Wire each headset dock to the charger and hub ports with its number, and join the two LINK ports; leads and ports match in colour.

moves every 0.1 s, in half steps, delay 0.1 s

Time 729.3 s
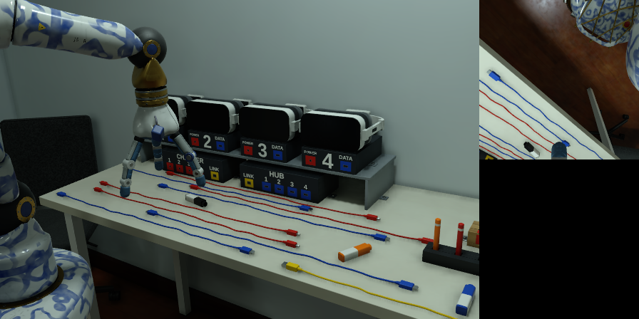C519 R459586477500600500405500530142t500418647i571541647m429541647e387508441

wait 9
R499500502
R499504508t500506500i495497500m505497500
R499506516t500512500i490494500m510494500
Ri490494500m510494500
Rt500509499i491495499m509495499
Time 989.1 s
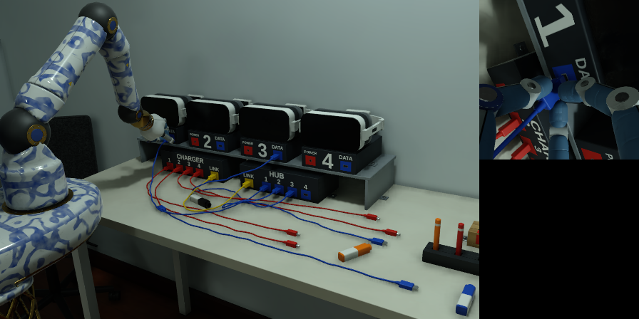C519 R429620666525557578591459500012t500484646i507504642m485508646e411515572

R508500502
R507500504500502500500
R504502508500512500500t501507497i499499499m508491495
R499504510500522500500t501509496i497498498m510490493
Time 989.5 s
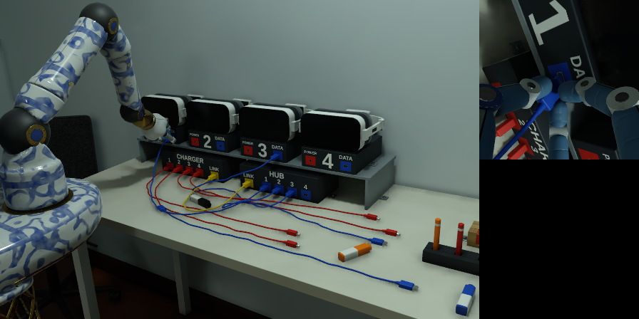C519 R430620666528557577591459497011t500484646i507504642m485508646e410515573

R498504512500528500500t501511495i495497497m512490493
R498502512501530498500t501512495i494497497m513489492
R498504512501532498500t501513493i494497496m514488491
R500504513501530498500t501514493m515487490
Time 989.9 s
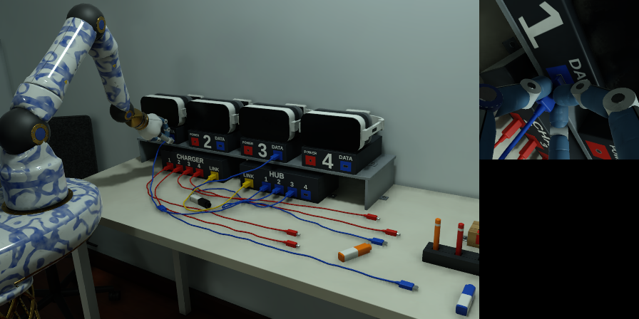C519 R429620668543557570589459479006t500485645i501501639m486508646e399516579

R503502511500518500500
R504502508500508500500t501512494m514485490
R506500506
hold
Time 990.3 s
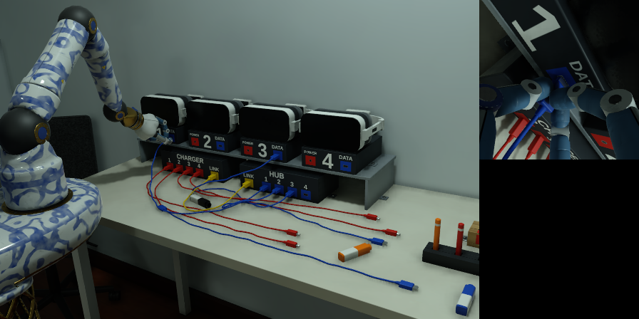C519 R428621668548557566587459472005t500485645i499500637m487509645e395517581

Rt501515493i497498498m517483488
R508500509t501517491i495497496m519482486
Rt501517491i494497496
R511500512t501517491
R513500513t501517491i496497497m520481485
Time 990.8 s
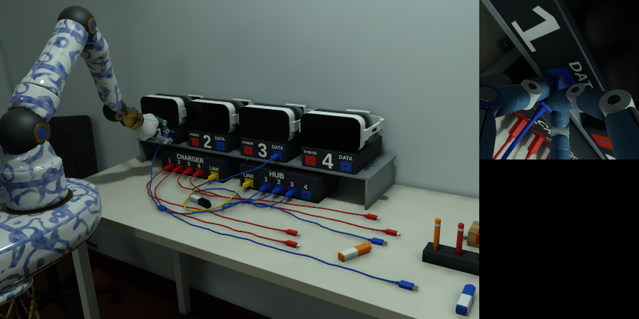C519 R428621668548557566587459472007t500485645i498499636m486508645e395517581

hold
Rt501518491i497498499
hold
hold
R506502506t500517491i497498498m524487485
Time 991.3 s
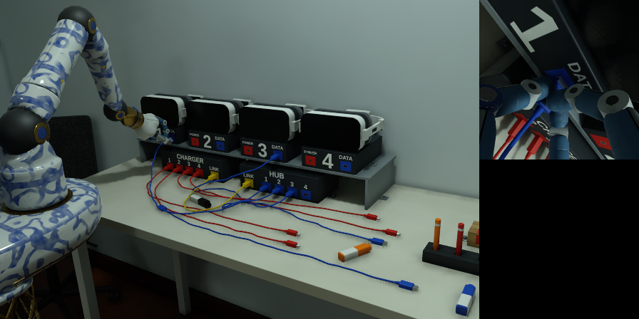C519 R429620668548557566587459472007t500485645i497498636m486508645e395517581

R504502501t500513493i497499498m518490489
Rt500505498i499499499m506496497
Rt500499500i500500499m499499500
Rt500498500i501500500m498499500
